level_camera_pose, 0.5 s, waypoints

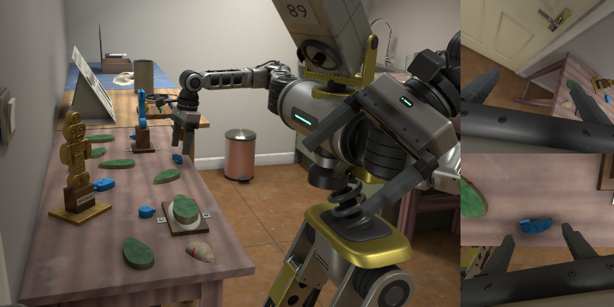R -141 464 1355, -15 98 -8, -48 0 87, 74. L 139 198 506, -73 68 -9, -43 -34 84, 110. Base. Camera 514, 1 33 94, 100 -4 0
R465616589485598492452500587074 L535550377427568491457466584110 B500500500

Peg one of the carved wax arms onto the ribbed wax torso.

R464624588485598492451500587074
